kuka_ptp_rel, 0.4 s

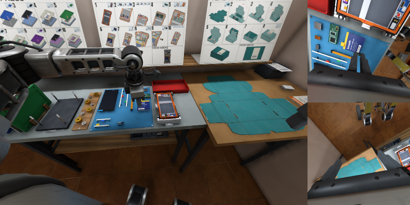R joints 121 69 -86 126 -60 109 -117, 295 -260 246, 0 0 -100, 0 100 0, 110. L joints 89 45 -92 109 -96 87 0, 435 174 62, 8 2 -100, -90 -43 -9, 9. Torso joints 355. Base. Head 15 45. Camera 119 21 408, 68 18 -71, 26 -97 0

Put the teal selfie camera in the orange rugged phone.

R: PTP_REL {A1 -0.05, A2 0.03, A3 -0.03, A4 0.07, A5 -0.06, A6 -0.06, A7 0.00}
L: PTP_REL {A1 0.96, A2 -16.05, A3 -2.02, A4 -15.48, A5 -6.06, A6 -3.28, A7 -2.58}
L: GRIP(8.4)
